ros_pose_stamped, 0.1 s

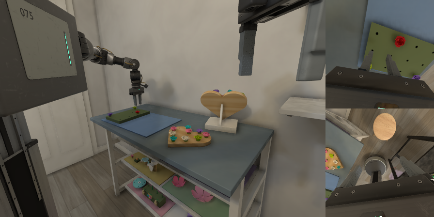R 574 -234 336, 0 0 -100, 0 -100 0, 110. L 259 693 91, 0 0 -100, -63 -77 0, 38. Camera 411 -453 345, 3 97 -26, 100 -4 -5
right_pose: {position: {x: 0.5737, y: -0.2341, z: 0.3364}, orientation: {x: -1.000, y: 0.000, z: 0.000, w: 0.000}}
right_gripper: {position: 0.1100}
left_pose: {position: {x: 0.2594, y: 0.6927, z: 0.0907}, orientation: {x: 0.942, y: -0.337, z: 0.002, w: 0.002}}
left_gripper: {position: 0.0377}

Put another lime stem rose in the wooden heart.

right_pose: {position: {x: 0.5738, y: -0.2342, z: 0.3364}, orientation: {x: -1.000, y: 0.001, z: 0.000, w: 0.000}}
left_pose: {position: {x: 0.2322, y: 0.7416, z: 0.0874}, orientation: {x: 0.944, y: -0.329, z: 0.000, w: -0.002}}
